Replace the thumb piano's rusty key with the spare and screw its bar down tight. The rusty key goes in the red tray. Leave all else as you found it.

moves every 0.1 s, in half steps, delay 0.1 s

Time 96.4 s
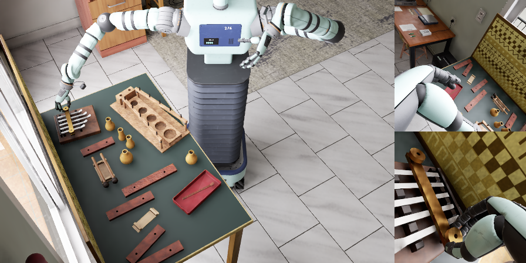C551 R333867583500600501425500434019t510522604i518554606m503554605e391784647 L539738532415549517494459591081t513510603i518411604m503411605e633746573

R500496503499534502500t506524491i499483493m501491496
hold
Rt507524492i498484494
R502496504500502500500t508524492
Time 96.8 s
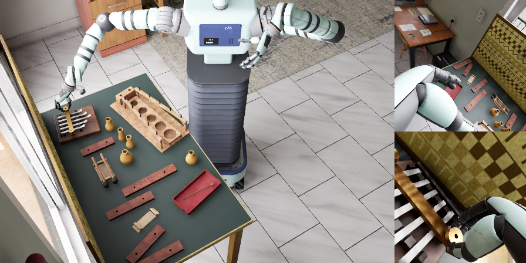C551 R333867583499600500413499451019t509522604i519553605m504554605e391785647 L538738532415549517494459591081t513510603i518411604m503411605e633746573

hold
hold
R502496504500530500500
R502496504500554500500
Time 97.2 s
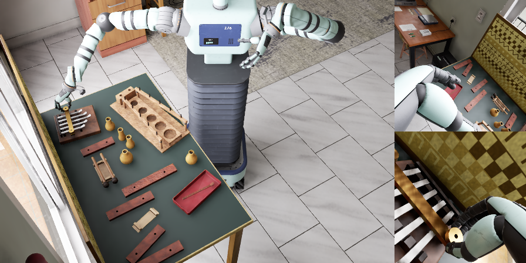C551 R333867583499600500411500454019t510522604i519553606m504554605e391786646 L538738532415549517494459591081t513510603i518411604m503411605e633746573

R503496502500540500500
Rt508524491i498483493
hold
R502496504
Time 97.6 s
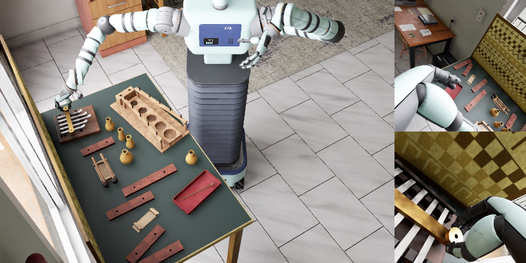C551 R333867583499600500403500475019t510522604i518553605m504554605e391788645 L538738532415549517494459591081t513510603i518411604m503411605e633746573

R502496504500506500500
R502496504500530500500t510524491
R502496504500552500500
R503496502500540500500
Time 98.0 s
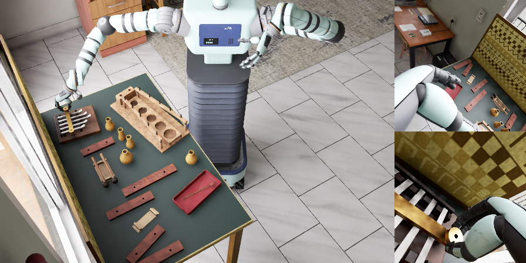C551 R333867583500600500401500489019t511522604i518554605m504554605e391791643 L539737532415549516494459591081t513510603i518411604m503411605e633746573

hold
hold
hold
R503496502500530500500
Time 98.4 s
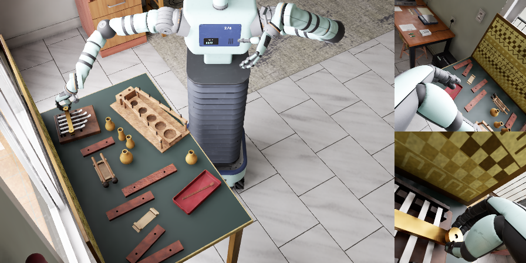C551 R333867583500600500400500501019t511522604i518554605m504554605e391791642 L538738532415549517494459591081t513510603i518411604m503411605e633746573

R503496502500554500500
R503496502500540500500
R504496501500516500500
Rt512525491
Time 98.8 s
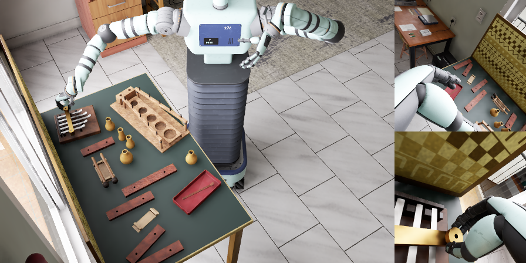C551 R333867583500600500404500526019t510522604i518554605m504554605e392795637 L538738532415549517494459591081t513510603i518411604m503411605e633746573

hold
Rt510519494i499487495m500493497
Rt503506499i500495499m500497499
Rt500499500i500501500m500501500
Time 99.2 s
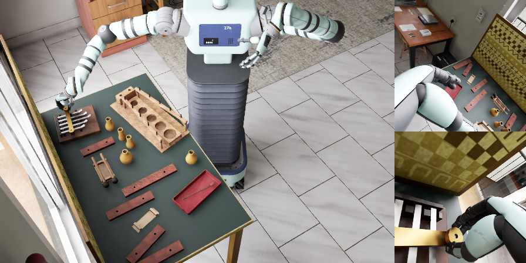C551 R333867583500600500404499527020t509522604i518554606m504555605e392795637 L538737532415549517494459591081t513510603i518411604m503411605e633746573

Ri500501500m500501500
R503496502t501498500i499501500m500501500
Rt501497500i499502500m500501500
Rt502494500i499506500m500505500
Rt502494500i500509499m500508499
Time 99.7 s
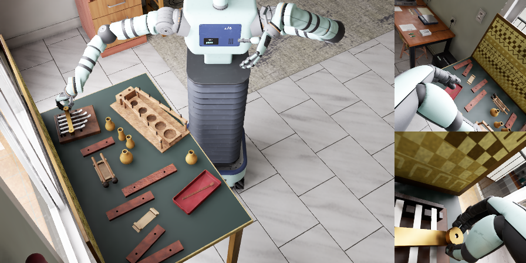C551 R333867583500600500404500527025t509520604i518557606m504558606e392795637 L539738532415549517494459591081t513510603i518411604m503411605e633746573

Rt503496500i500507499m499506499
Ri500503500
R502492501
R503470500500496500500i500499500
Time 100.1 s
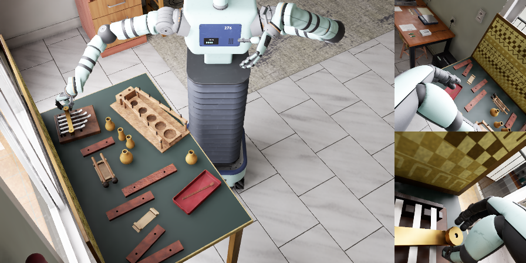C551 R333866583500600500404500527038t512515604i518565605m503564605e392795637 L538737532415549517494459591081t513510603i518411604m503411605e633746573

R505448494500488500500
R513456474500460500500
R519478457500430500500
R523492449500418500500
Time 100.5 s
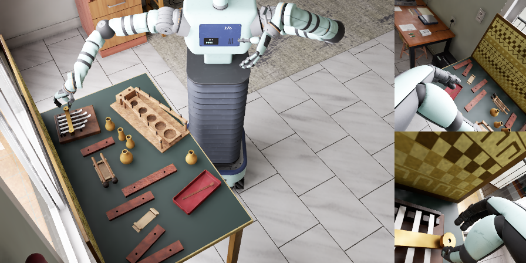C551 R334859580500600501401500513037t512515604i518564605m503565605e391789640 L538737532415549517494459591081t513510603i518411604m503411605e633746573

R522496446498416499500
R522498446498414499500
R522500446498414499500
R522498446497416500500
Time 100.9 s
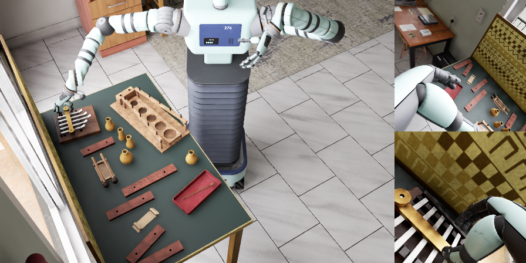C551 R339859569500600501412500452037t512515604i518564605m503565605e390787641 L538738532415549517494459591081t513510603i518411604m503411605e633746573

R521496448497416500500
R521498448499416502500
R521498448499418502500
R521498451500422500500
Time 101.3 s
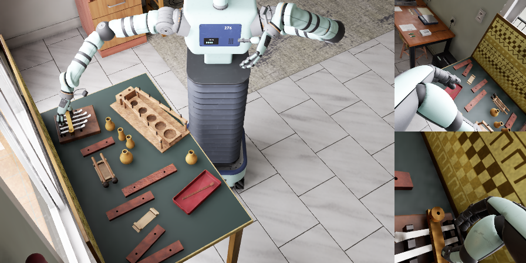C551 R344860556499600501464501407037t512515604i518564605m503565605e392796632 L539737532415549516494459591081t513510603i518411604m503411605e633746573

R520498459498434499500
R513498477497460500500
R505496494
hold
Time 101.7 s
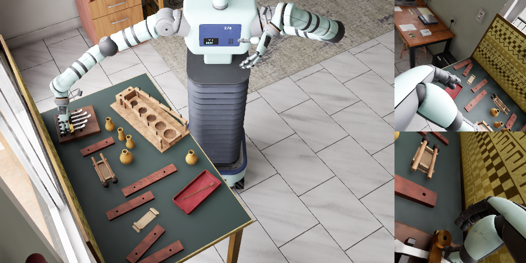C551 R347860548500600499503499400037t512515604i518564605m503565605e394801621 L538738531415549517494459591081t513510603i518411604m503411605e633746573

R502494504
R503498502502500501500
R504512501
R504526501
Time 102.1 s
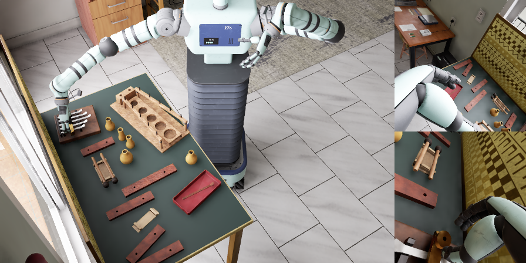C551 R347860548499600500503500400037t512515604i518564605m503565605e394802621 L539737532415549516494460591081t513510603i518411604m503411605e633746573

R503526502
R503518502
R503508502
hold
